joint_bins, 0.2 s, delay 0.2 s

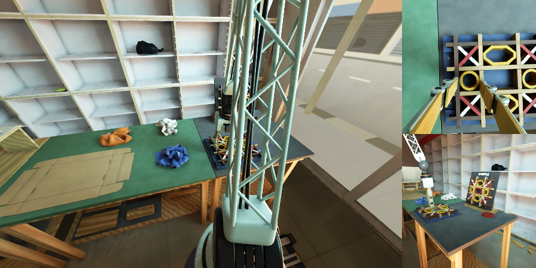R joints 53 23 135 3 17 -11, 360 -429 62, 7 -6 -100, -70 -72 0, 65. Torso joints 28. Base. Camera 37 145 651, 52 -60 -61, -75 -66 0

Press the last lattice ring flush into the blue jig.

127 129 124 126 136 131 94 128 128 128 128
